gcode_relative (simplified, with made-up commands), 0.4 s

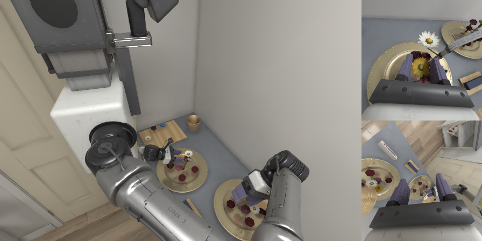R 413 -332 409, -58 2 -82, -81 11 58, 60. L 291 77 144, 91 -5 -41, -5 -100 0, 41. Base. Camera 151 -542 975, 17 73 -66, 97 -23 0

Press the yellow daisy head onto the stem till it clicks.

T2 G91 G1 X-0.3 Y-0.9 Z-2.7 A0.0 B0.0 C0.0 S40.2
